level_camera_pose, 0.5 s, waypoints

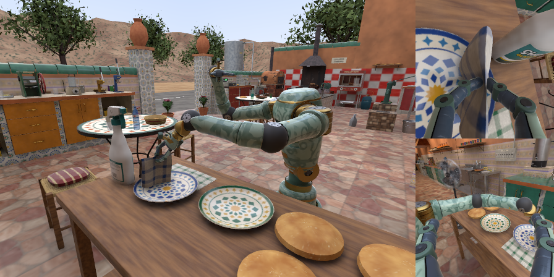R 64 -5 989, 16 7 -98, -99 -2 -16, 83, tips 0 -50 96, 0 49 97. L -169 264 664, -68 73 -5, -50 -42 76, 0, tips 0 5 97, 0 -6 97. Camera 1167, 0 28 96, 100 0 0
R516499497516507402401498484083t500500500i500500500 L458566416432573495450458576000t500500500i500500500

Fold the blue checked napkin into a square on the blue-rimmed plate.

L464574406423563510457437565000t500486492i500521488
